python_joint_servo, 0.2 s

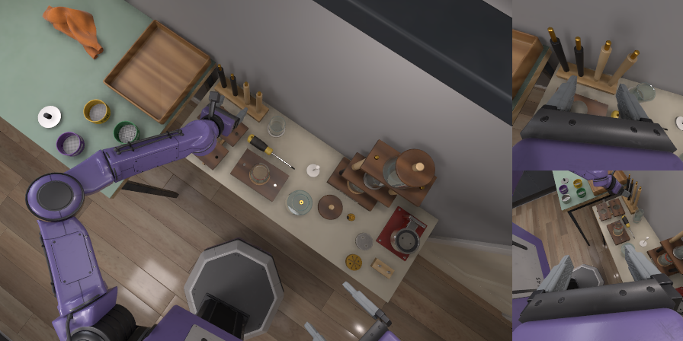R joints 144 84 75 140 113 74 -29, 328 -123 1214, 23 70 -67, 94 -33 -2, 94. L joints 105 50 50 91 35 35 67, 687 301 921, 75 -2 -66, -3 -100 0, 72. Torso joints 765. Base. Camera 428 89 1794, 13 6 -99, 45 -89 0
right.servo_j([2.513, 1.459, 1.317, 2.442, 1.967, 1.285, -0.514])
right.gripper.move(0.094)
left.servo_j([1.825, 0.872, 0.872, 1.593, 0.606, 0.612, 1.176])
left.gripper.move(0.072)
torso.move(0.765)
base.move(0.000, 0.000, 0.000)

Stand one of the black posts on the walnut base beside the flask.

right.servo_j([2.513, 1.459, 1.317, 2.442, 1.968, 1.285, -0.514])
left.servo_j([1.810, 0.795, 0.852, 1.373, 0.839, 0.514, 1.048])
